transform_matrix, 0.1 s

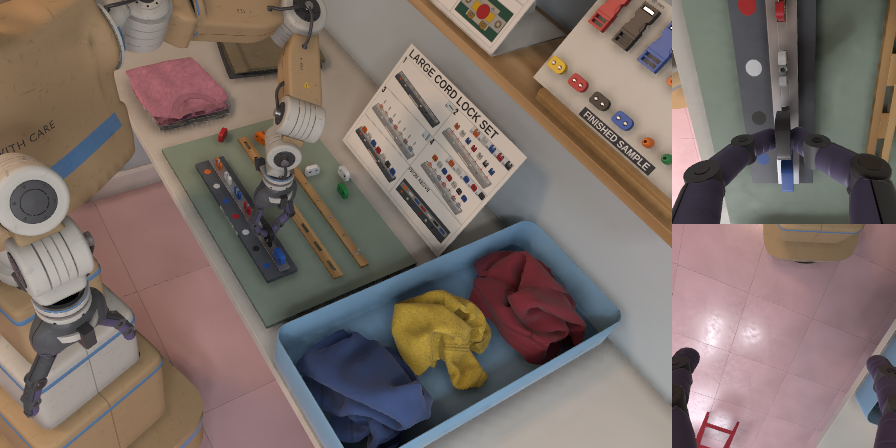R 388 -130 350, 0 0 -100, 0 100 0, 126, tips 0 -74 146, 0 74 147. L 254 391 73, -2 -4 -100, 34 94 -5, 5, tips 0 11 145, 0 -11 145. Base. Camera 812 -316 1153, -33 57 -75, 77 63 14
right matrix: -1.000 0.000 -0.002 0.388 0.000 1.000 -0.002 -0.130 0.002 -0.002 -1.000 0.350; gripper: 0.126; thumb: 0.000 -0.074 0.146; index: 0.000 0.074 0.147
left matrix: -0.941 0.339 -0.016 0.254 0.339 0.940 -0.044 0.391 0.000 -0.047 -0.999 0.073; gripper: 0.005; thumb: 0.000 0.011 0.145; index: 0.000 -0.011 0.145
base: 0.000 0.000 0.000

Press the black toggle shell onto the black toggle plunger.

right matrix: -1.000 0.000 -0.001 0.388 0.000 1.000 -0.001 -0.130 0.001 -0.001 -1.000 0.350
left matrix: -0.941 0.339 -0.014 0.254 0.339 0.940 -0.045 0.391 -0.002 -0.047 -0.999 0.061; gripper: 0.000; thumb: 0.000 -0.007 0.135; index: 0.000 0.017 0.130
